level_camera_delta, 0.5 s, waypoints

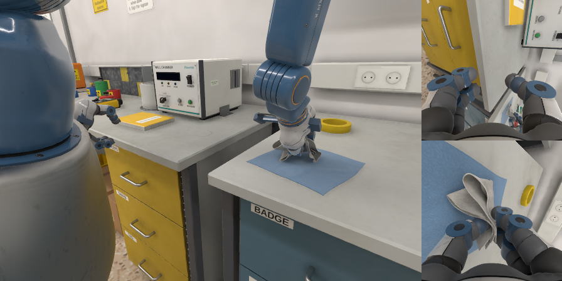R 210 195 511, 44 67 59, 40 -74 54, 0, tips 0 -12 115, 16 8 119, -16 7 119. L -302 188 622, 53 57 63, 37 -82 44, 40, tips 0 32 116, 15 -30 117, -15 -30 117. Camera 1135, -1 35 94, 100 4 0

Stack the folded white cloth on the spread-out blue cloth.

R503513484494500504500t500502499i500499499m500497498 L500500500500500500501t500500500i500500500m500500500
